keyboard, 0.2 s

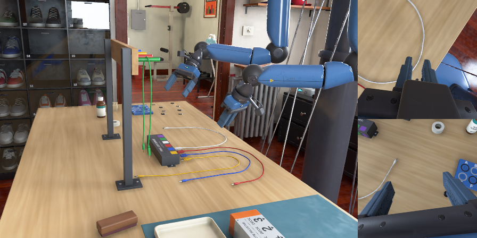R -4 277 1334, -50 75 -44, -74 -11 66, 94. L 182 354 1138, -33 87 36, 73 0 68, 22. Base. Camera 407, 1 29 96, 100 -3 0

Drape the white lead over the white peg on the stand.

L> f5
